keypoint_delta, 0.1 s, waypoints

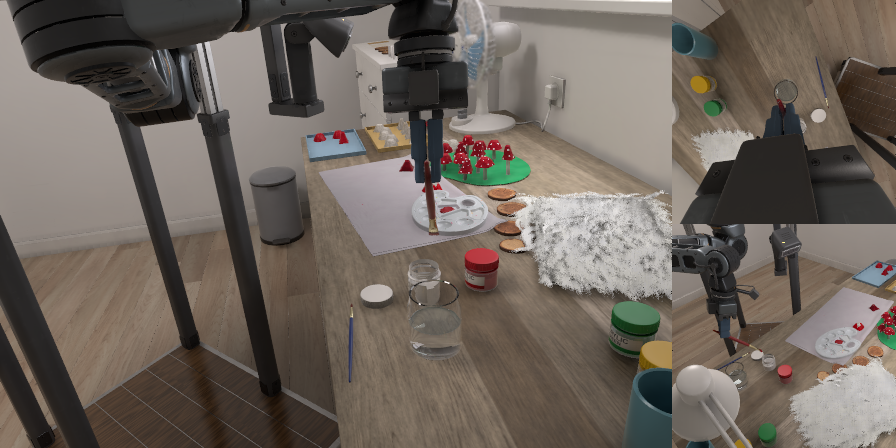R 88 214 582, -4 97 -26, -98 1 20, 7. Camera 469, -5 42 91, 99 11 0

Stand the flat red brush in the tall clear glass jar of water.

R497496473486491475500491472
